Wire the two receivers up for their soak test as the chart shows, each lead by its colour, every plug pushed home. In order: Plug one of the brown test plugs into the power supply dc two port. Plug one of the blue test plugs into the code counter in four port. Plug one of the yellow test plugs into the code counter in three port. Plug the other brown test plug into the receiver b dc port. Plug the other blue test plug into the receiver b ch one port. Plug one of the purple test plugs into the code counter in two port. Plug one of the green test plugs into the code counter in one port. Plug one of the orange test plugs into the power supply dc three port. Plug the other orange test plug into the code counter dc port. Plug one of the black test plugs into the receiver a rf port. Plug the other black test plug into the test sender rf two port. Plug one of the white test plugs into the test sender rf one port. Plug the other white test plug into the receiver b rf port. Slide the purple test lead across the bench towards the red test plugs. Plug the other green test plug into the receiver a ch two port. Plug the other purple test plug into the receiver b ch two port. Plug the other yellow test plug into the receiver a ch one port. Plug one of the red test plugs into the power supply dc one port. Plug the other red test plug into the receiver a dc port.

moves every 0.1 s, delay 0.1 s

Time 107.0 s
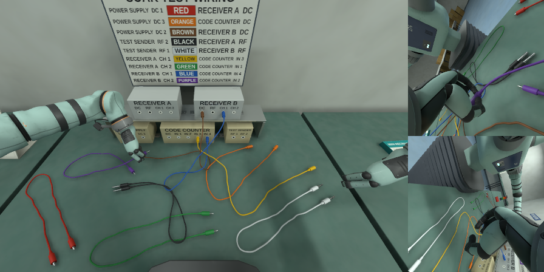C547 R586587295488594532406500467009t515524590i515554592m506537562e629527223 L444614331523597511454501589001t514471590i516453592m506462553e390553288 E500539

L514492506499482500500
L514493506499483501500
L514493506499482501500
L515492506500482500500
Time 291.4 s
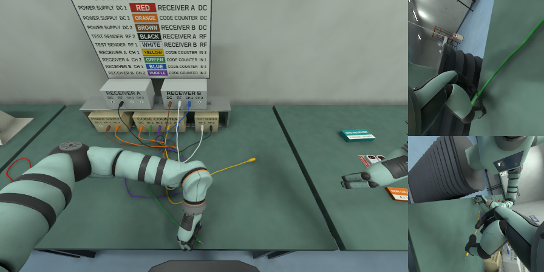C547 R586588295488594532406500466008t514525590i515554591m505536563e633560224 L491635273530594484548500588003t515474590i515452591m505464561e422575299 E500539

Lt500493497i501506497m500500497
Li501507497
Lm500500497
L499497499t501491497i502509496
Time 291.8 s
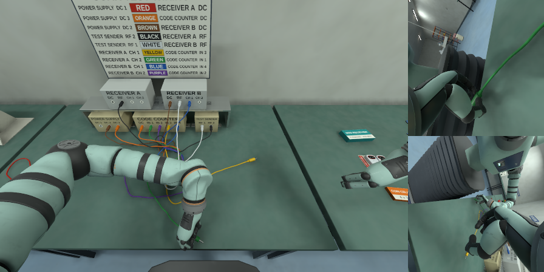C547 R586588295488594532406500466008t514525590i515554591m505536563e633560224 L491634273530594484548500588003t515473590i515452591m505463558e422574300 E500539

L499489499500498500500t502485492i503514491m500500497
L498481500500495500500t503480488i504518486
L495479504500491500500t503480488i504519486
L491480508500487501500t503479487i504520485m500499498
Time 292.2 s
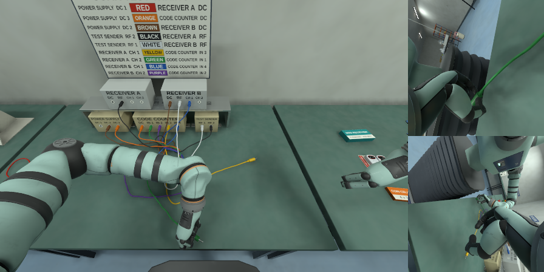C547 R586588295488594532406500466008t514525590i515554591m505536563e633560224 L491630273530594485544500590002t515473590i516452592m505463555e420572300 E500539

L487482512500484501500
L484484516500483501500
L482486517500482502500
L482487518500482502500
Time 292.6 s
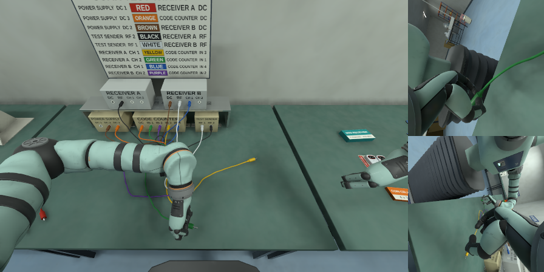C547 R586588295488594532406500466008t514525590i515554591m505536563e633560224 L486622279531595493522500597002t515472590i516453592m505462553e409569297 E500539

L482488519500482501500
L482488519500482501500
L482488519500482502500
L482489518499483502500
